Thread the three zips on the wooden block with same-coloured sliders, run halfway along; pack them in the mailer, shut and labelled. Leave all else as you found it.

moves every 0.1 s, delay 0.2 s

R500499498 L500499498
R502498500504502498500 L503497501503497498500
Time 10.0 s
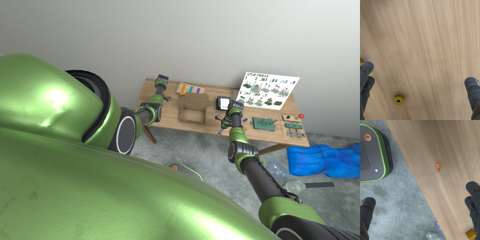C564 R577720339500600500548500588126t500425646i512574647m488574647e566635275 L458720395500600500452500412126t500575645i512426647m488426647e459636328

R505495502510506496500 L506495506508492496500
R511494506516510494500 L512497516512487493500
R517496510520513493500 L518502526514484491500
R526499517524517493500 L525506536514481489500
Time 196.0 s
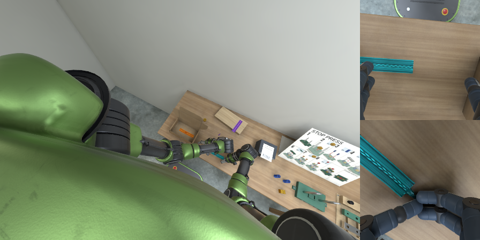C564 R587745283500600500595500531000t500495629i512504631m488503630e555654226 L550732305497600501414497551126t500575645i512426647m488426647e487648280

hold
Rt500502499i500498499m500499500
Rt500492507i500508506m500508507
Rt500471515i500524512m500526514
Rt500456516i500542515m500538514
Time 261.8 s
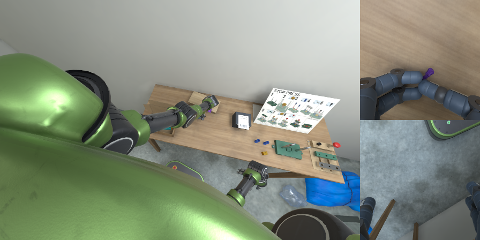C564 R616733250501600499432502573126t500425646i512574647m488574646e539653211 L535730370500600500401500489000t500506628i512495630m488497629e501627320

L499495499t500498500i500503499m500501500
L499492499t500500501i500501500m500499501
L499489499
L498487499
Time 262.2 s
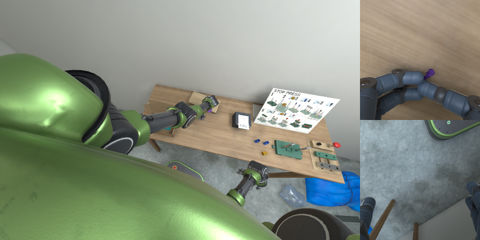C564 R616733250501600499432502573126t500425646i512574647m488574646e539653211 L535730369500600500401500489000t500506627i512496629m488498629e501627320

L499483499t500498499i500502499m500501499
L498481499
L499478500
L499479499
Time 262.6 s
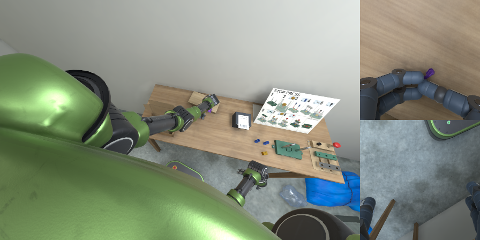C564 R616733250501600499432502573126t500425646i512574647m488574646e539653211 L535726369500600500401500489000t500506628i512496630m488497630e498632316

L499484499
hold
hold
hold
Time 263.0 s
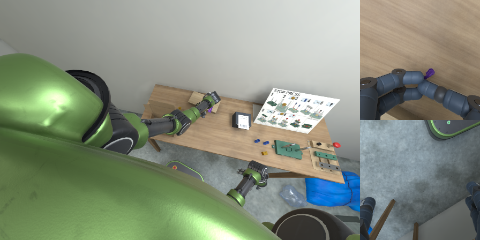C564 R616733250501600499432502573126t500425646i512574647m488574646e539653211 L535720369500600500401500489000t500506628i512496630m488497629e495635314

hold
L500498500501492500500
L502498500502485500500
L504498500503478500500
L506500499503474500500
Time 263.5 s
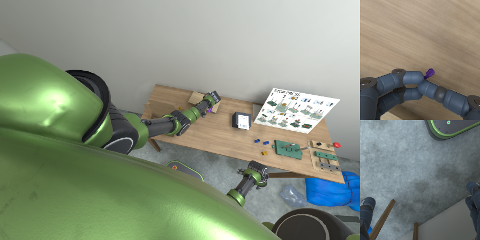C564 R616733250501600499432502573126t500425646i512574647m488574646e539653211 L535718369500600500401500487000t500506628i512496630m488497629e494635313

L508501499503469500500
L510503499503465499500
L510504499502461498500
L509504500502459498500
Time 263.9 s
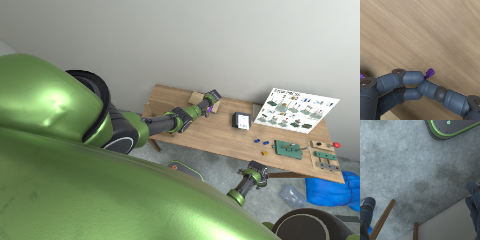C564 R616733250501600499432502573126t500425646i512574647m488574646e539653211 L537718369499600504408501460000t500506628i512496630m488497629e497632317

L507502500502458497500
L505501500502458497500
L503500499501457496500
L502499500501457496500
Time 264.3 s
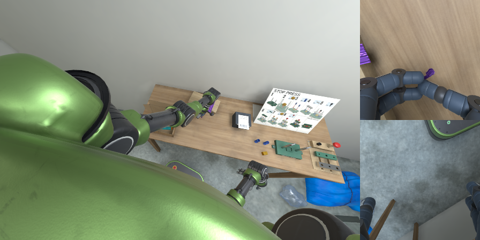C564 R616733250501600499432502573126t500425646i512574647m488574646e539653211 L541720370499600506436504423000t500506628i512496630m488497629e499627322

L501498500500457496500
L501497499500458496500
L500497499499458496500
L501496499499458495500
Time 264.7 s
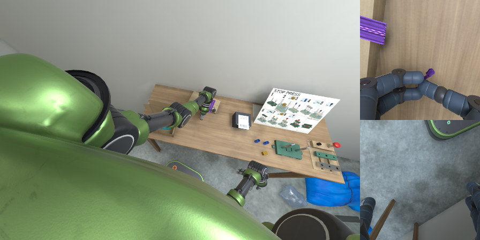C564 R616733250501600499432502573126t500425646i512574647m488574646e539653211 L542720370500600508475507403000t500506628i512496630m488497629e494631321

L502496499499458495500
L503496498498458495500
L504497498498458496500
L506498498497458496500
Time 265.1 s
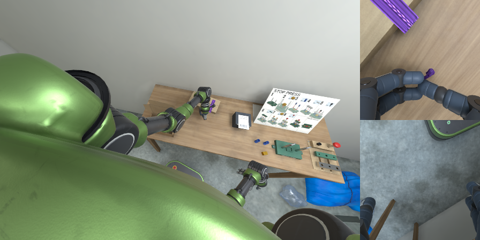C564 R616733250501600499432502573126t500425646i512574647m488574646e539653211 L543719370501600507530506405000t500506628i512496630m488497629e487637317

L507499498497458496500
L509499498497458496500
L511500498497458496500
L513501498496458497500
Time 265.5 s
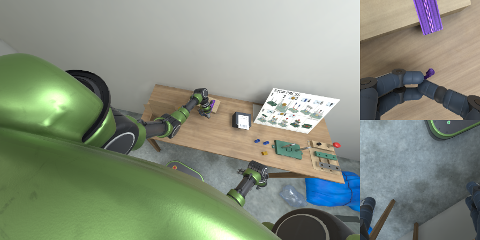C564 R616733250501600499432502573126t500425646i512574647m488574646e539653211 L545719369502600505571501430000t500506628i512496630m488497629e482642311

L514502498496459497500
L515503499495461497500
L514504500495465497500
L511504501495469498500
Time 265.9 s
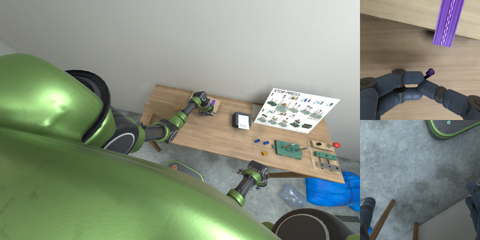C564 R616733250501600499432502573126t500425646i512574647m488574646e539653211 L550719369504600502596497472000t500506628i512496630m488497629e479645306

L509505502496472498500
L507505503496476499500
L505503503497484499500
hold
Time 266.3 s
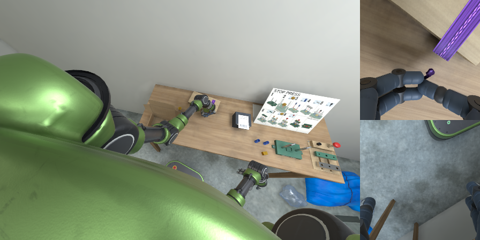C564 R616733250501600499432502573126t500425646i512574647m488574646e539653211 L554720369506600498600494507000t500506628i512496630m488497629e479646304

hold
hold
hold
L499501500
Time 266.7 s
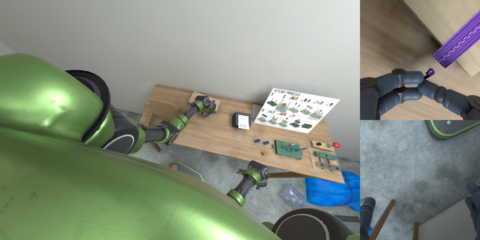C564 R616733250501600499432502573126t500425646i512574647m488574646e539653211 L556721370508600496597494525000t500506628i512496630m488497629e480645304

L500502502
L501503503
L502503504
L501502503
L501501503
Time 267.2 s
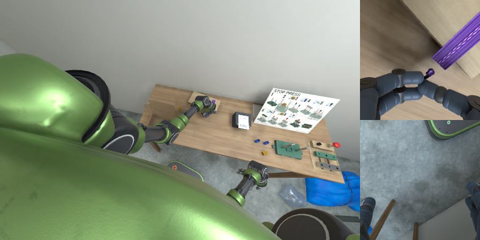C564 R616733250501600499432502573126t500425646i512574647m488574646e539653211 L556722371508600496597493524000t500506628i512496630m488497629e481645305

hold
hold
hold
L500499501
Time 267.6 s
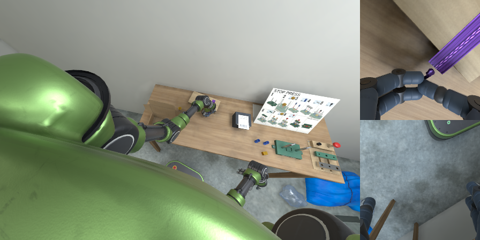C564 R616733250501600499432502573126t500425646i512574647m488574646e539653211 L556723372508600496597493524000t500506628i512496630m488497629e482644306

L501499502
hold
L500499501
L500499501
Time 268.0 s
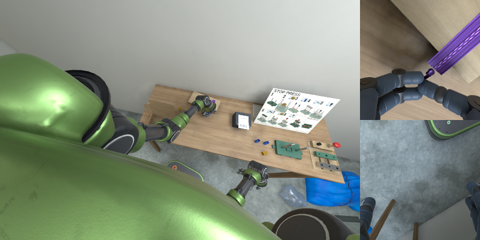C564 R616733250501600499432502573126t500425646i512574647m488574646e539653211 L557723372508600496597493524000t500506628i512496630m488497629e482644307

hold
hold
L500499500
hold
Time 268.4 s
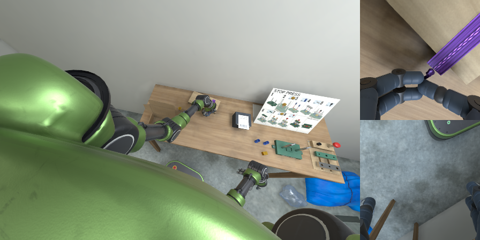C564 R616733250501600499432502573126t500425646i512574647m488574646e539653211 L557723373508600496597493524000t500506628i512496630m488497629e482643307

L500499501
hold
hold
hold
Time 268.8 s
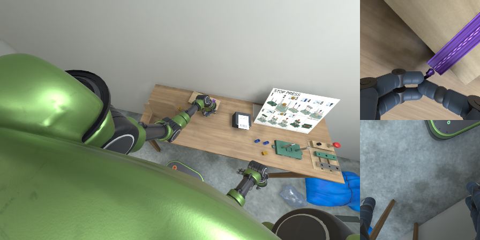C564 R616733250501600499432502573126t500425646i512574647m488574646e539653211 L557723373508600496597494524000t500506628i512496630m488497629e483643308

L499498499
L499499498
hold
L499500497
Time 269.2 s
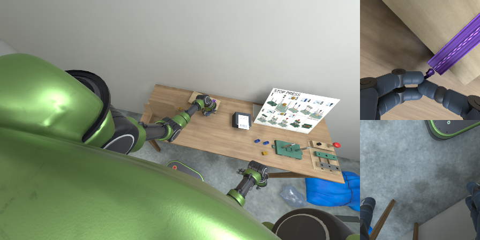C564 R616733250501600499432502573126t500425646i512574647m488574646e539653211 L557723374508600496597493524000t500506628i512496630m488497629e483643308

L500500499
hold
hold
hold
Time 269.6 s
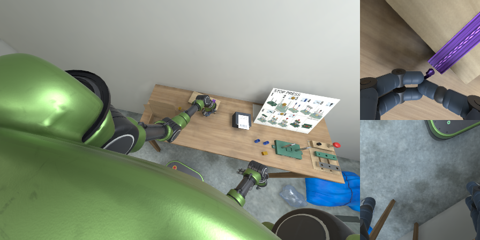C564 R616733250501600499432502573126t500425646i512574647m488574646e539653211 L557723373508600496597493524000t500506628i512496630m488497629e483643307

hold
L499500500
hold
L500500500
L500499500
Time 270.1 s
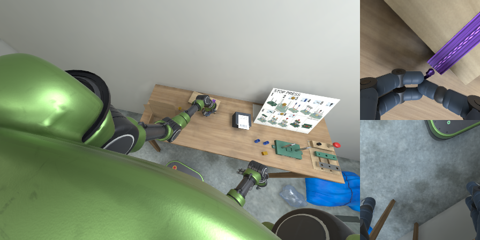C564 R616733250501600499432502573126t500425646i512574647m488574646e539653211 L557723373508600496597494524000t500506628i512496630m488497629e483643308

L500499501
hold
L500499501
hold
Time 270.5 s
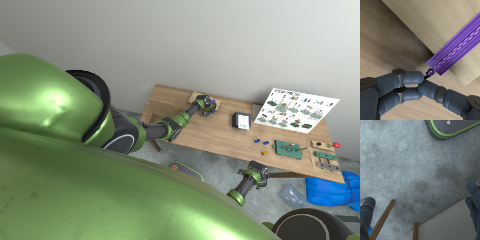C564 R616733250501600499432502573126t500425646i512574647m488574646e539653211 L557723374508600496597493524000t500506628i512496630m488497629e483643308

L500499500
L500499500
hold
hold
L499500500
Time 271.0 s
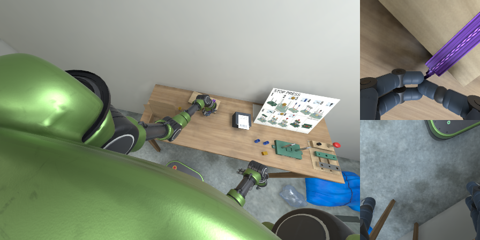C564 R616733250501600499432502573126t500425646i512574647m488574646e539653211 L558723374508600496597493524000t500506628i512496630m488497629e483643309

hold
hold
hold
hold
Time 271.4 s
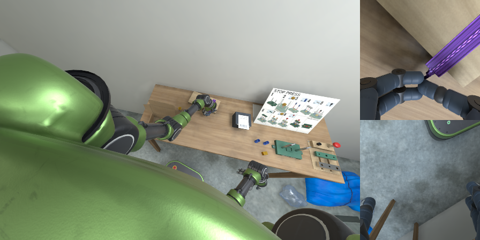C564 R616733250501600499432502573126t500425646i512574647m488574646e539653211 L558723374508600496597493524000t500506628i512496630m488497629e484642309

hold
hold
L500499500
L500499501
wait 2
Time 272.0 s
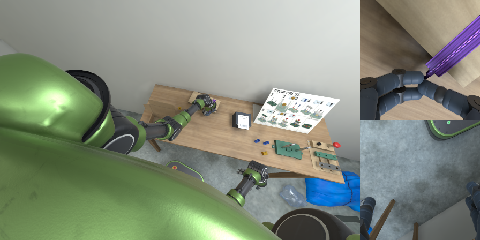C564 R616733250501600499432502573126t500425646i512574647m488574646e539653211 L558723374508600496597493524000t500506628i512496630m488497629e484642309

L499498499
L498496496
L496494493
L495493490
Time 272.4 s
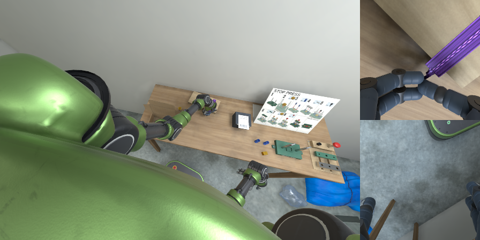C564 R616733250501600499432502573126t500425646i512574647m488574646e539653211 L558723375508600496597493524000t500506628i512496630m488497629e484642309

L493492488
L493492487
L494494490
hold
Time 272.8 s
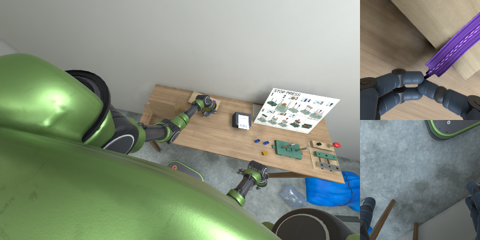C564 R616733250501600499432502573126t500425646i512574647m488574646e539653211 L556721371508600496597493524000t500506628i512496630m488497629e482644306

hold
hold
hold
L500495492501505500500
L502490484501510500500
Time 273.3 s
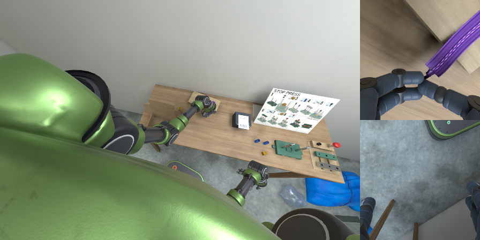C564 R616733250501600499432502573126t500425646i512574647m488574646e539653211 L555720370508600496597493524000t500506628i512496630m488497629e480646303

L508487473501516500500
L514486464501521500500
L523487456501527500500
L529489451501532500500
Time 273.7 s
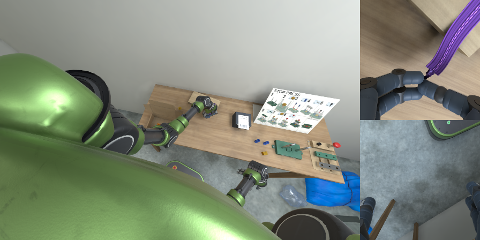C564 R616733250501600499432502573126t500425646i512574647m488574646e539653211 L556718366507600496599493515000t500506628i512496630m488497629e479647301

L534490448501536500500
L536490447502539500500
L536489447502541500500
L534488447501543501500
